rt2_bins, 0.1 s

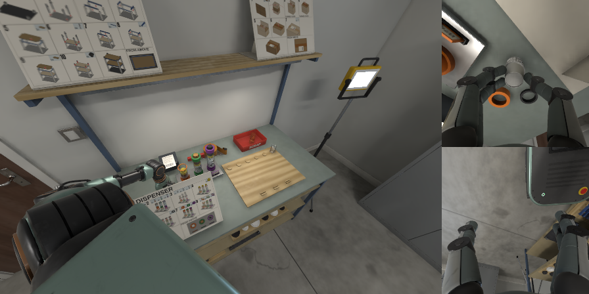R 73 -277 641, 14 -4 -99, 5 100 -4, 126, tips 0 -75 146, 12 74 147, -12 74 147. L 298 551 916, 0 -1 -100, -97 -22 0, 28, tips 0 23 145, 12 -22 146, -12 -23 146. Base. Head 35 43. Camera 118 49 1699, 60 42 -69, 57 -82 0

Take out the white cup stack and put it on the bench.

0 128 128 128 128 128 128 0 128 128 128 128 128 128 128 128 128 128 128 135 128 128 128 171 128 133 128 128 124 128 128 124 128 128 128 128 128 128
